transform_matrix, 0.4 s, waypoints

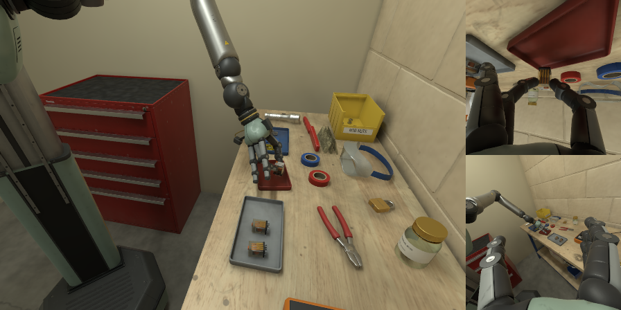R 575 -50 456, -14 99 -7, 97 13 -19, 126, tips 0 -75 145, 23 74 147, 0 74 147, -23 74 147. L 408 643 70, 62 20 -76, -33 95 -1, 16, tips 0 19 145, 23 -85 143, 0 -15 146, -23 -85 143. Camera 800 240 463, -70 45 -55, 54 84 -1
right matrix: 0.177 0.974 -0.143 0.575 0.097 0.128 0.987 -0.050 0.979 -0.189 -0.071 0.456; gripper: 0.126; thumb: 0.000 -0.075 0.145; index: 0.023 0.074 0.147; middle: 0.000 0.074 0.147; ring: -0.023 0.074 0.147
left matrix: -0.717 -0.326 0.616 0.408 -0.256 0.945 0.203 0.643 -0.649 -0.012 -0.761 0.070; gripper: 0.016; thumb: 0.000 0.019 0.145; index: 0.023 -0.085 0.143; middle: 0.000 -0.015 0.146; ring: -0.023 -0.085 0.143

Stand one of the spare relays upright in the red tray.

right matrix: 0.177 0.974 -0.143 0.576 0.096 0.128 0.987 -0.050 0.980 -0.188 -0.071 0.455
left matrix: -0.717 -0.318 0.620 0.415 -0.245 0.948 0.202 0.644 -0.653 -0.007 -0.758 0.040; gripper: 0.001; thumb: 0.000 0.010 0.141; index: 0.023 -0.089 0.139; middle: 0.000 0.002 0.140; ring: -0.023 -0.089 0.139
